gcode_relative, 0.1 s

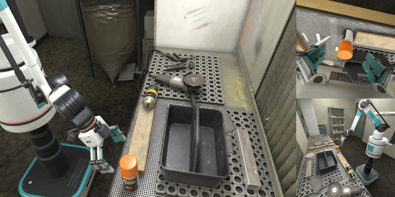R 602 -310 203, 46 -2 -89, 5 100 0, 120. Camera 793 -729 866, -13 74 -66, 99 17 0

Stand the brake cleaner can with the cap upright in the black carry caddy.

G91 G1 X9.1 Y-0.6 Z-14.9
